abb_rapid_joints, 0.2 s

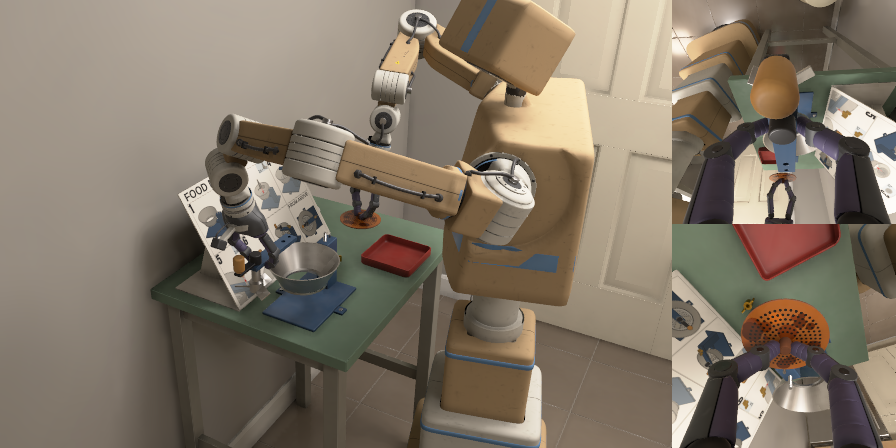R joints 114 33 -118 130 -57 -6 48, 343 -181 174, 18 18 -97, -71 71 0, 8, tips 0 -11 146, 0 13 146. L joints 114 23 -122 75 -59 42 -47, 463 185 236, -9 -33 -94, 96 -27 0, 21, tips 0 19 145, 0 -19 146. Torso joints 564. Base. Camera 20 1304 964, 22 -85 -48, -97 -25 1
T_ROB_R: MoveAbsJ [114.3,33.1,-118.4,130.2,-56.5,-5.5,48.5], vmax, fine, tool0;
T_ROB_R: g_MoveTo 7.9;
T_ROB_R: Set_thumb [0.0,-11.4,145.7];
T_ROB_R: Set_index [0.0,13.1,146.3];
T_ROB_L: MoveAbsJ [114.2,22.7,-121.8,74.8,-58.9,42.0,-47.2], vmax, fine, tool0;
T_ROB_L: g_MoveTo 21.4;
T_ROB_L: Set_thumb [0.0,18.6,145.2];
T_ROB_L: Set_index [0.0,-19.4,146.1];
Set_torso [564.4];
Set_base [0.0,0.0,0.0];

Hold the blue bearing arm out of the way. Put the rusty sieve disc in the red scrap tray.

T_ROB_R: MoveAbsJ [110.5,42.9,-122.8,137.7,-56.3,-13.9,43.3], vmax, fine, tool0;
T_ROB_R: g_MoveTo 0.0;
T_ROB_R: Set_thumb [0.0,3.2,138.8];
T_ROB_R: Set_index [0.0,-8.7,135.5];
T_ROB_L: MoveAbsJ [114.2,22.6,-121.8,74.8,-59.0,42.1,-47.2], vmax, fine, tool0;
T_ROB_L: g_MoveTo 6.6;
T_ROB_L: Set_thumb [0.0,-3.7,135.4];
T_ROB_L: Set_index [0.0,13.3,129.4];
